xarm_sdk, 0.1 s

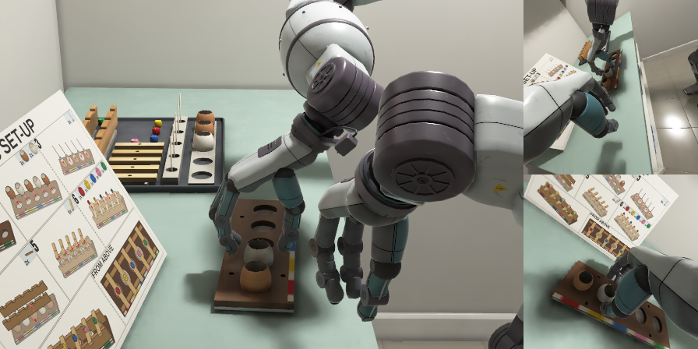R 666 47 57, 0 0 -100, 95 -32 0, 55, tips 21 20 153, 34 97 154, 9 94 155. L 638 349 141, 0 -1 -100, -15 99 0, 20, tips 21 -38 153, 30 -78 155, 6 -78 154. Base. Camera 923 974 559, -25 -89 -38, -96 26 2
right.set_servo_cartesian([666.4, 47.3, 56.9, 179.7, 0.1, 71.4])
right.set_gripper_position(393)
right.move_thumb(21.2, 20.4, 153.3)
right.move_index(33.5, 97.1, 154.2)
right.move_middle(9.0, 94.4, 154.6)
left.set_servo_cartesian([638.2, 349.2, 141.4, -179.7, -0.3, -171.2])
left.set_gripper_position(141)
left.move_thumb(21.2, -37.9, 153.0)
left.move_index(29.8, -77.7, 154.6)
left.move_middle(5.9, -78.4, 154.1)
base.move(0.0, 0.0, 0.0)

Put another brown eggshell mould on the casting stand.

right.set_servo_cartesian([664.9, 30.7, 78.3, 179.7, 0.1, 69.8])
right.set_gripper_position(375)
right.move_thumb(21.2, 21.9, 153.3)
right.move_index(33.3, 94.5, 154.3)
right.move_middle(8.9, 94.6, 154.6)
left.set_servo_cartesian([637.9, 349.0, 141.4, -179.8, -0.3, -171.2])
left.set_gripper_position(144)
left.move_thumb(21.0, -37.9, 153.0)
left.move_index(29.8, -77.9, 154.7)
left.move_middle(6.0, -78.5, 154.1)
